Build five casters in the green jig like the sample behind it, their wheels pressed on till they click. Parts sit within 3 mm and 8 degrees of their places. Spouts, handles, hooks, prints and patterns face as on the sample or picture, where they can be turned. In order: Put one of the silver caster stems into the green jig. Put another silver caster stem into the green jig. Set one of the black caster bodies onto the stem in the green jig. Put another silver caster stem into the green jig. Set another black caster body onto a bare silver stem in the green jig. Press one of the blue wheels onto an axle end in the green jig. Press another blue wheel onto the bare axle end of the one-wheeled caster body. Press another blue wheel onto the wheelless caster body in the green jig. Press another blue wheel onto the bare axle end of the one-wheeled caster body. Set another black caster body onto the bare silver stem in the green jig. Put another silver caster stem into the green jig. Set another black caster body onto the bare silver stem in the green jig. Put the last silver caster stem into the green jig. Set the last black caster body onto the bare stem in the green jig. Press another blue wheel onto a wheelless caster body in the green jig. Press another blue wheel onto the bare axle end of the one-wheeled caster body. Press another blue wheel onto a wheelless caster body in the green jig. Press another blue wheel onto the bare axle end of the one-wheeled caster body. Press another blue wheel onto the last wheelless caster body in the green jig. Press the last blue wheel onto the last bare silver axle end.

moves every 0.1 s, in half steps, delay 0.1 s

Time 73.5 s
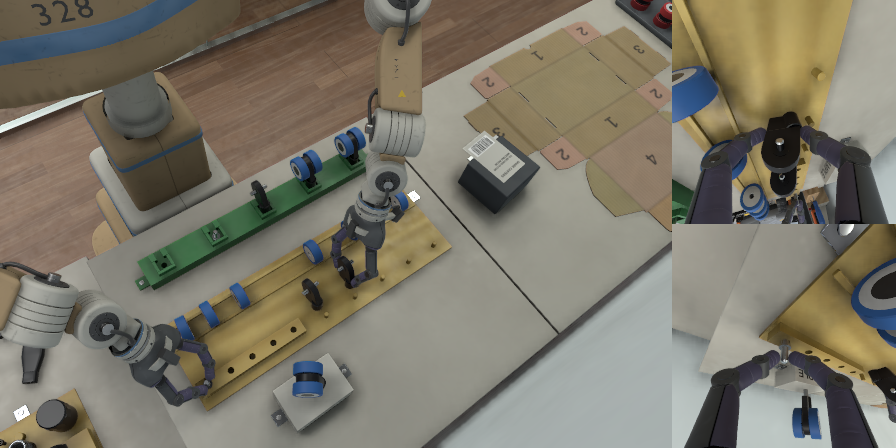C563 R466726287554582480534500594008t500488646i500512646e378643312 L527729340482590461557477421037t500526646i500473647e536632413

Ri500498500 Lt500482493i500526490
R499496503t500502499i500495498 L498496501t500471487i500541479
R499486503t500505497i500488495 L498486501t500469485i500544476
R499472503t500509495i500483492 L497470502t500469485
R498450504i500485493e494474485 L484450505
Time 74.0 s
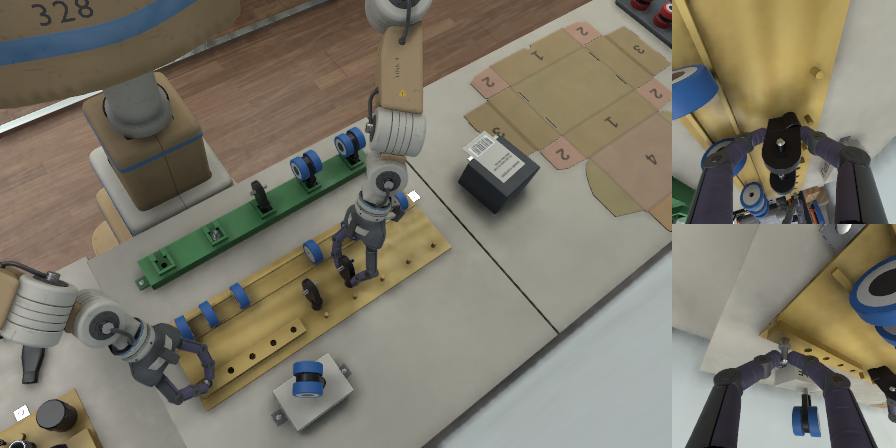C563 R466725287554582480534500594004t500489645i500510646e378643312 L527727340482590461557477421032t500524645i500475646e536632413

R496432509t500510496i500485493e486466480 L464438509t500470486
R486430531500498500500e475470480 L435448512501500502500
R474442559500494500500e464480486 L410466515504502502500
R465468580500490500500 L396478516504502502500
R462490589500488500500 L393484516
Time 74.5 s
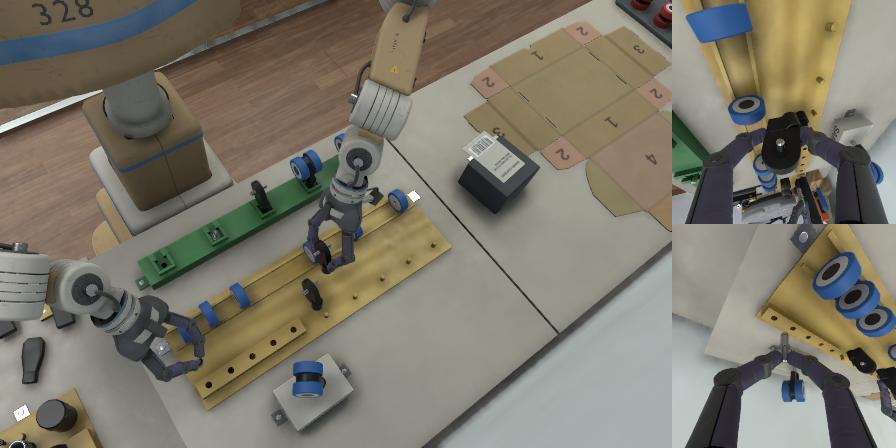C563 R462710296554582481532501595003t500490645i500510646e371637308 L512716342481591462557478420032t500524645i500475646e541626415

R462504594500488500500 L393488518504500502500
R460506595500488500500 L393486518504502502500e474504467
R459510593500488500500 L395488519502502503500e470504464
R459510593500488500500 L397490522502502503500
R458512591502490499500 L399496533504500502500
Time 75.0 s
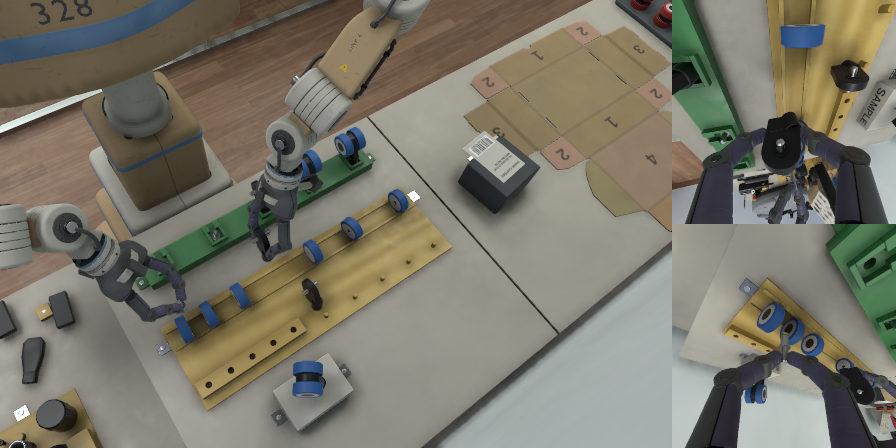C563 R452712320556582486522501598003t500490645i500510646e361640309 L485713347479591464556481420032t500524645i500475646e535627409

R456516588502494499500 L404502542
R457518578e474524520 L419510552
R460518567 L438514557501502502500
R470514548 L461514548
R480508530 L477508532
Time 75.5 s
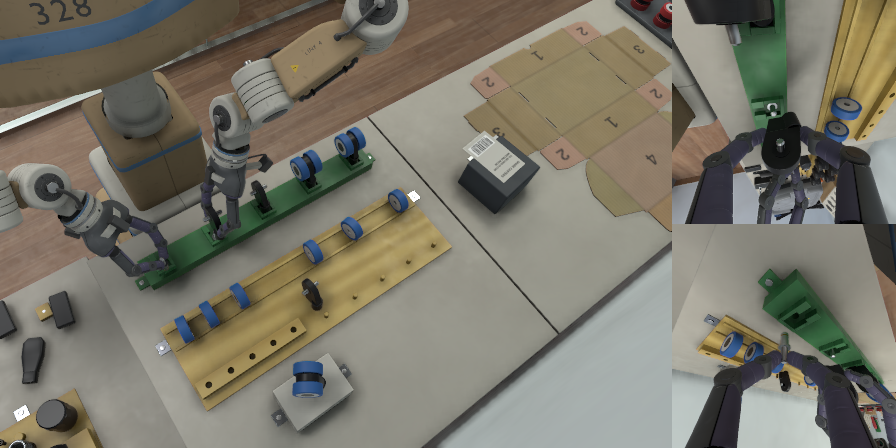C563 R441717340557582489518500598003t500490645i500510646e353646315 L464716358478591466556483419032t500524645i500475646e527633404

R492502514 L490502515500500500500
R497500506
hold
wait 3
R502498503 L502498503
R505500504
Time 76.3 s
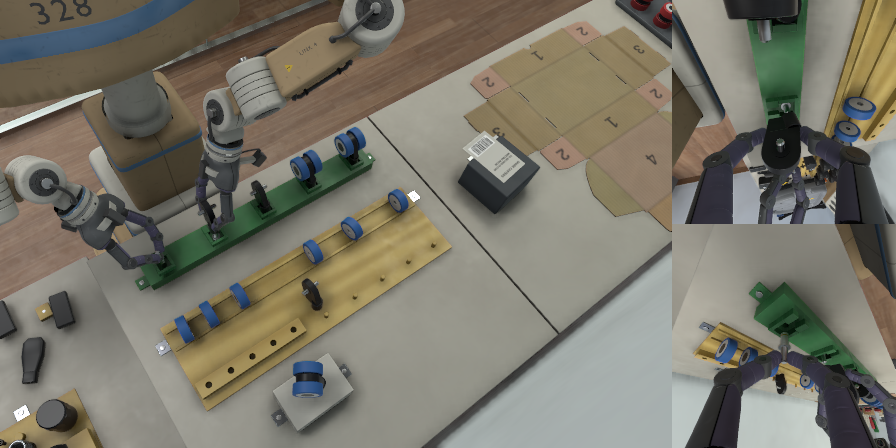C563 R439717342557582489518500598003t500490645i500510646e351648317 L462717361478591466556483419032t500524645i500475646e526635404

L500498504
hold
hold
hold
R499502503501500502500 L498502501495500496500
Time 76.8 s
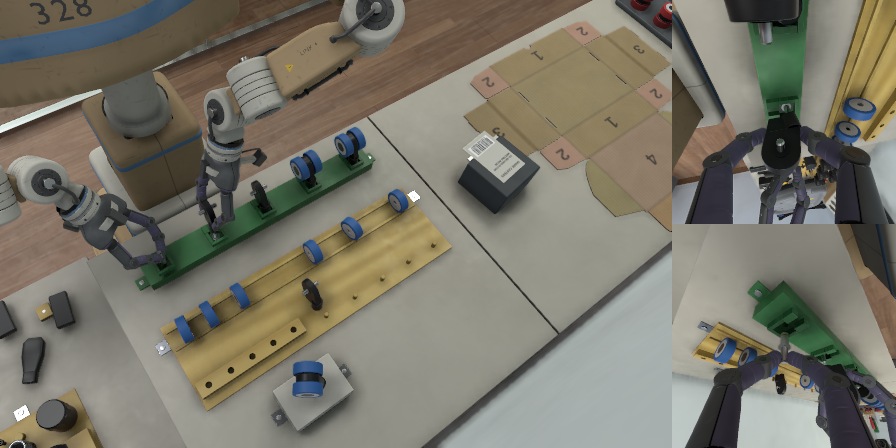C563 R440718342557582489518500598003t500490645i500510646e351649317 L462717361478591466556483419032t500524645i500475646e526635404

R497508502502500503500 L498506501493500492500
R498510501 L498510501494500494500
R498510501 L498514501
R499510503 L499516503
R500508504 L501518502503500501500
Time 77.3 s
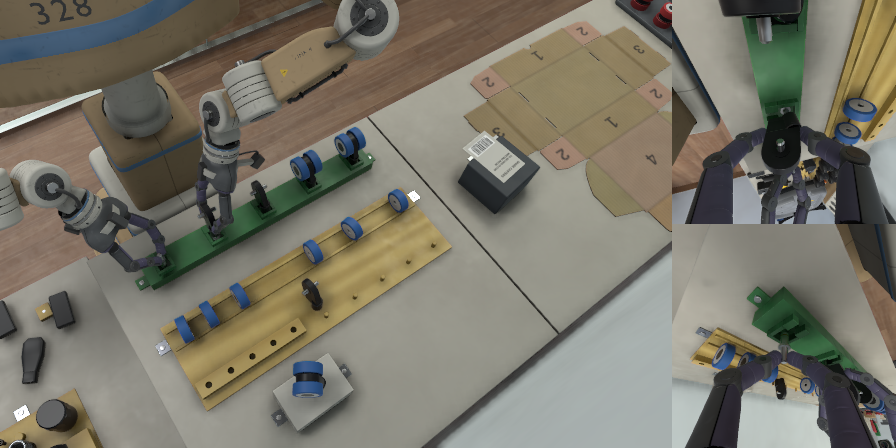C563 R440720342556583490518500598003t500490645i500510646e352649317 L461720361481591463556478420032t500523645i500475646e525637404

R499510503 L504526502
R500512500 L504530502504500502500
R501512502 L505538504506500503500
R501510502 L505544504
R501508502 L503534505
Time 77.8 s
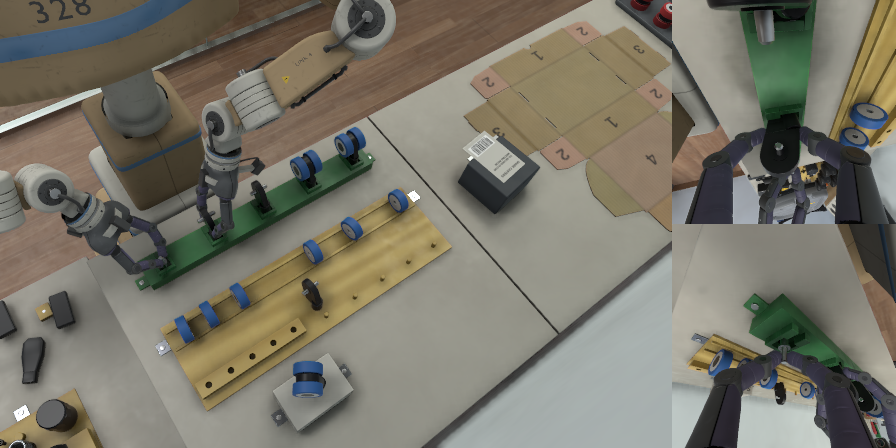C563 R440724342556583490518500598003t500490645i500510646e352650318 L461724360480591464556481419031t500523644i500475646e524639405

R501508502 L504526507
R500506500 L503512505
L503498505502500499500e498492492
R499498503 L501496506e498492492
L500498504e498498497
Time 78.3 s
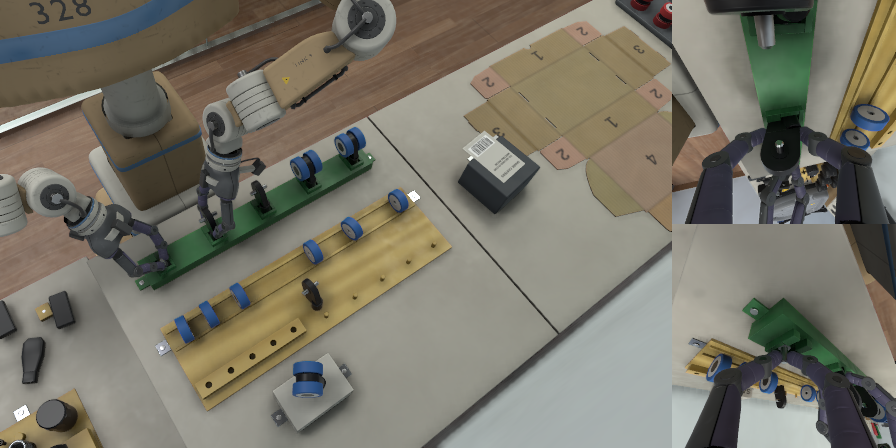C563 R440726342556583490518499598003t500490645i500510646e352651319 L462724360480591464556481419032t500523644i500475645e524639405

hold
hold
Rt500507497i500489495 L499498503500500500500t500477491i500534485
Rt500502499i500496499 Lt500492498i500513497
Rt500499500i500501500 Lt500501500i500499500
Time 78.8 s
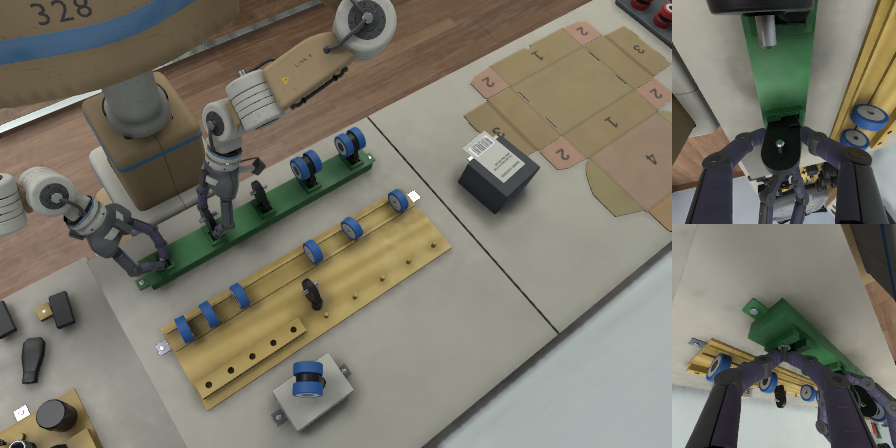C563 R440726342556583490518499598004t500490645i500510646e352652319 L461724361480591464556481419032t500524644i500475645e524639404

R501496502t500497500i500503500 L501496502t500503500i500497500
R501486502t500495500i500505500 L500486504t500504500i500495500
R500474500t500482500i500518500 L496470509t500513501i500488500
R497456490t500472500i500528500 L491442512
R492446479498498501500t500474500i500527500 L490422515t500509501i500492501
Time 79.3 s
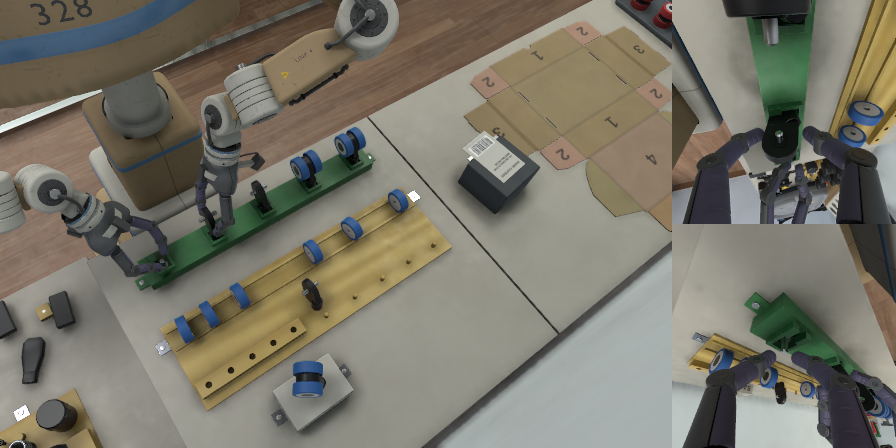C563 R440722342556583490518499598025t500478646i500520647e352651318 L461720362480591464556481419049t500533645i500467646e525638404

R491456473497488502500 L498406513
R493476472494478506500t500493500 L514404504
R492486474491470508500 L542428480499496498500
R491488473491470508500 L567462461499494498500
R492490470491470508500 L584486449499494498500
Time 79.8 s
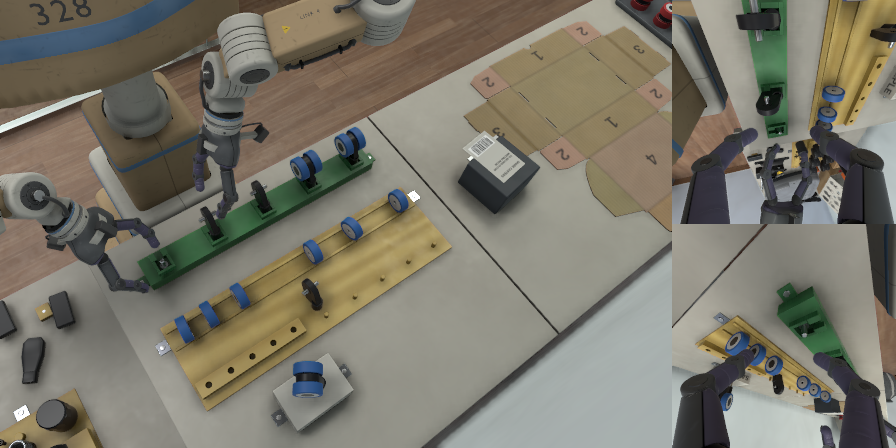C563 R437714334554584495502505600069t500457646i500543647e350642312 L466700360481591463557480420061t500539646i500461647e528625400

R492490466491470508500 L586498445497494499500
R489490460491470508500 L588504444497494499500e528488528
R488490459492468507500 L587506443
R488490459491468508500 L587506443497496499500
R489490458491470508500 L588508444497494499500
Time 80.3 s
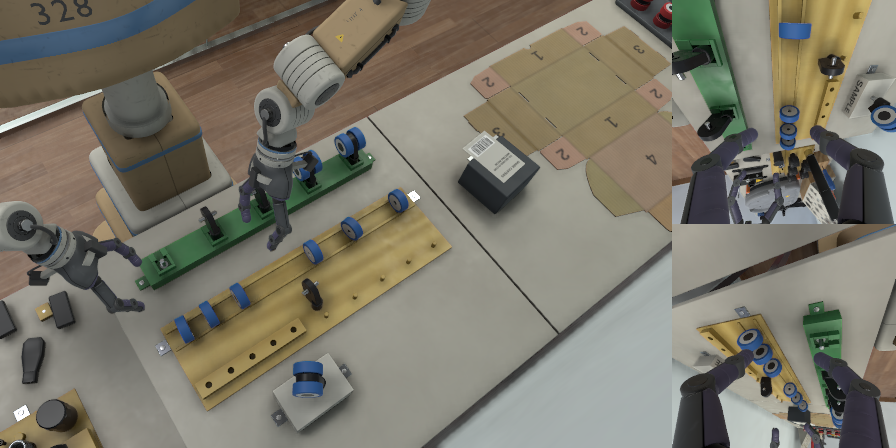C563 R434712323548588503471513595070t500456646i500543647e350632308 L490701343483591462561479423061t500539646i500461647e537620409

R490492459491470508500e513470486 L585512446497492499500
R490492462491470508500 L579520449497492499500
R489492465492474507500 L564538458
R490492471494478506500 L544552472
R493494481496484505500 L524548489
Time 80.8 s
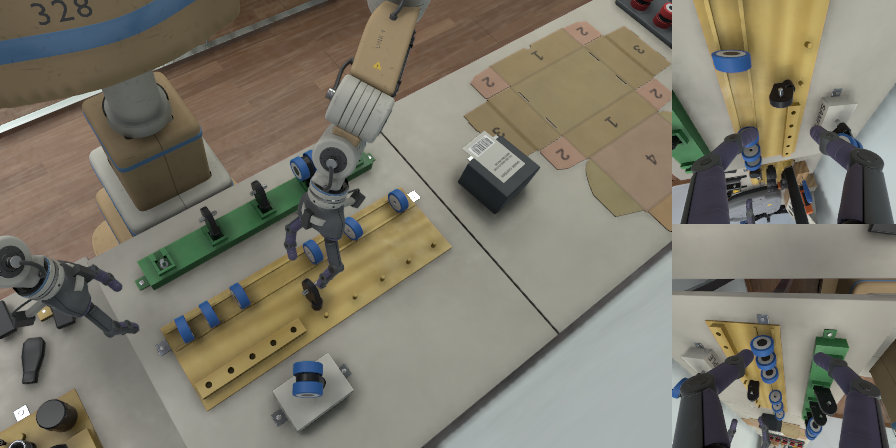C563 R431711314542590507449517585070t500456646i500543647e351627305 L508707331485591460564478426061t500539646i500461647e536622408

R497494488497490502500 L507532500
L499514505
R500496500498498501500 L498504504
hold
hold
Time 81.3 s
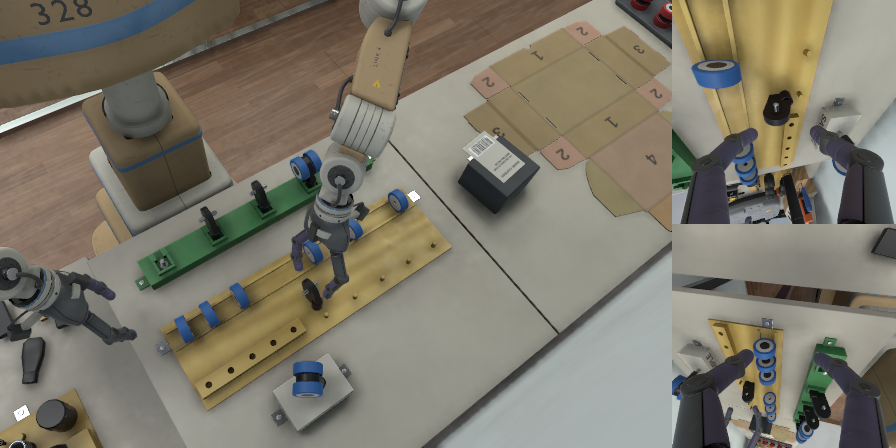C563 R431711311540591508443517581070t500456646i500543647e352625305 L510714330485590460564478427061t500539646i500461647e534626407

L500520500499502498500t500495500i500505500
L501544497
L502560496t500495500i500505500
L504560495498500501500t500495500i500505500
L503546498t500495500i500505500
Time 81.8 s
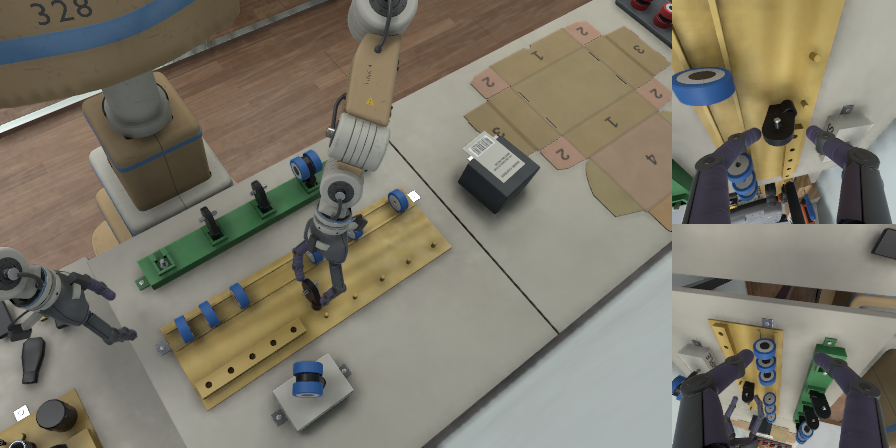C563 R431711311540591508443517581070t500456646i500543647e352625305 L510724329486591460563477426051t500534646i500466647e530631405

L503526501t500495500i500506500
L501508502t500495500i500506500
Lt500495500i500506499
Lt500495500i500506499
L500494504t500498500i500501500
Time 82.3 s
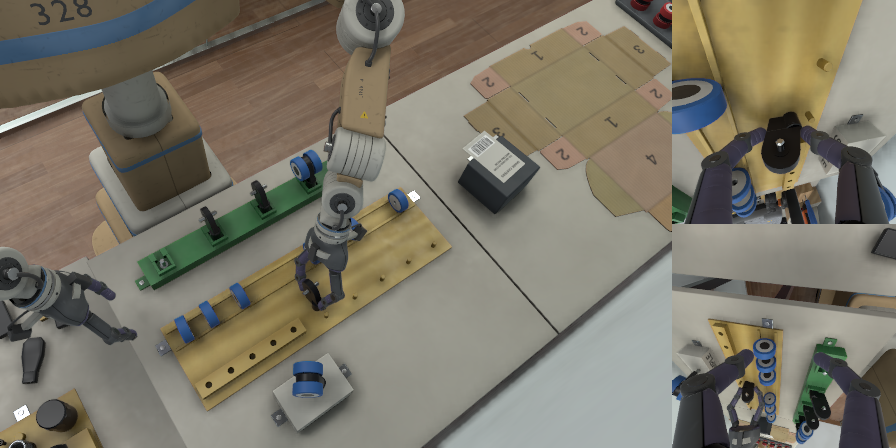C563 R431711311540591508443517581070t500456646i500543647e352625305 L511729328485590459563477426037t500527646i500473647e526635404

L500484504t500489497i500518495
L498468504t500477491i500534485
L490442506t500469485i500546475
L474424508t500469485i500543476
L443438517503502501500t500468485i500544476
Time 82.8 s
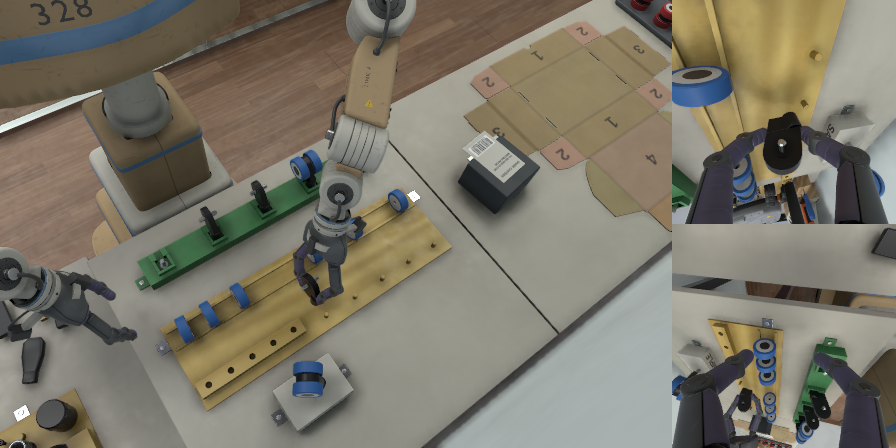C563 R431711311540591508443517581070t500456646i500543647e352625305 L509721329486590459563477426032t500524645i500476646e529632405

L412460523503504501500e497482488
L392482525502506503500
L389494527502506503500
L392498528504504502500
L392498528503506501500
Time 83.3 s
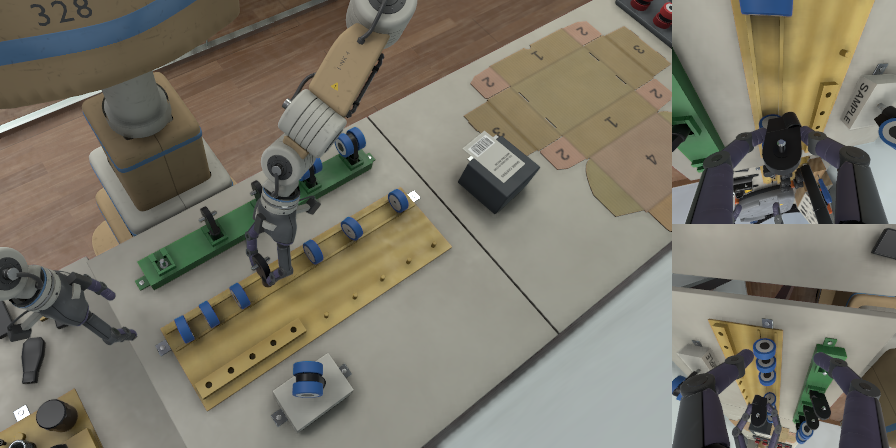C563 R431711311540591508443517581070t500456646i500543647e352625305 L485714334483591461561479424032t500524645i500476646e529629403

L392496528501506502500
L392498528502504503500
L392498528504504502500
L392498528503506501500
L396500528501506502500
